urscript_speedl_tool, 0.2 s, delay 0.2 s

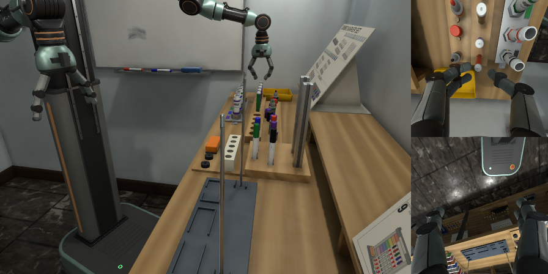R -355 203 662, 0 100 0, 53 0 85, 126, tips 0 -75 146, 12 74 147, -12 74 147. L 254 267 1286, 3 100 -1, -97 3 22, 28, tips 0 23 145, 12 -22 146, -12 -22 147. Base. Camera 1201, -1 41 91, 100 2 0

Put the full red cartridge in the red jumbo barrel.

speedl(in_tool([0.000, 0.000, 0.000, 0.00, 0.00, 0.00]), a=5) # right
rq_move(0) # right
set_thumb([0.000, 0.000, 0.000]) # right
set_index([0.000, 0.000, 0.000]) # right
set_middle([0.000, 0.000, 0.000]) # right
speedl(in_tool([0.003, 0.003, 0.067, 0.00, 0.00, 0.00]), a=5) # left
rq_move(214) # left
set_thumb([0.000, -0.021, 0.000]) # left
set_index([0.000, 0.021, 0.000]) # left
set_middle([0.000, 0.027, 0.002]) # left
set_base([0.000, 0.000, 0.00])
